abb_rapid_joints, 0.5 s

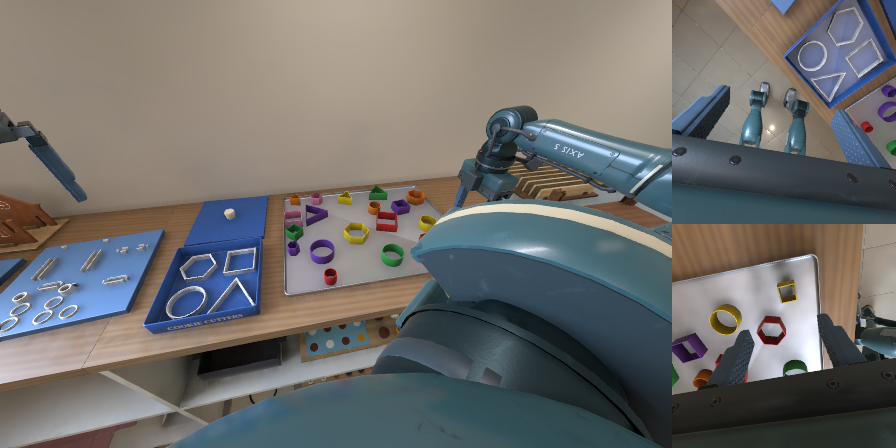R joints 86 126 -83 106 -87 94 -77, 160 -610 142, -1 0 -100, -85 53 1, 70. L joints 123 12 -104 65 -58 98 -129, 511 57 322, 0 0 -100, 0 -100 0, 110. Torso joints 392. Base. Head -46 40. Camera 89 -61 479, 53 -55 -64, -72 -70 0
T_ROB_R: MoveAbsJ [86.0,125.7,-82.6,106.1,-86.6,93.7,-77.2], vmax, fine, tool0;
T_ROB_R: g_MoveTo 69.6;
T_ROB_L: MoveAbsJ [122.6,12.1,-104.1,64.7,-58.5,98.0,-129.2], vmax, fine, tool0;
T_ROB_L: g_MoveTo 110.0;
Set_torso [392.0];
Set_base [0.0,0.0,0.0];
Set_head [-45.8,40.1];

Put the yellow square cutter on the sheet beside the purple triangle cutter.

T_ROB_R: MoveAbsJ [87.0,125.5,-94.0,106.4,-90.2,83.8,-77.1], vmax, fine, tool0;
T_ROB_R: g_MoveTo 36.1;
T_ROB_L: MoveAbsJ [122.6,12.2,-104.2,64.8,-58.5,97.9,-129.2], vmax, fine, tool0;
Set_torso [392.9];
Set_base [0.1,0.2,0.0];
